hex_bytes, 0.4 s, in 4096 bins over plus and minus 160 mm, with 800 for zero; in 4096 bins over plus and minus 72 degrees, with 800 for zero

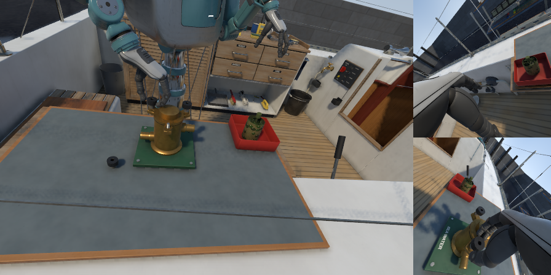R -104 291 491, 0 100 -1, 96 0 -27, 35, tips 15 22 124, 24 72 125, 7 71 125. L 297 179 854, 0 100 0, -74 0 67, 96, tips 15 12 123, 21 -106 124, 4 -106 125. Base. Camera 464, 12 63 77, 98 -19 0

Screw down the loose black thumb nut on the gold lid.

8017FF80A8098006BAA3F800800800800800800800800800800800800800800800000800800800800800800800800800800800800
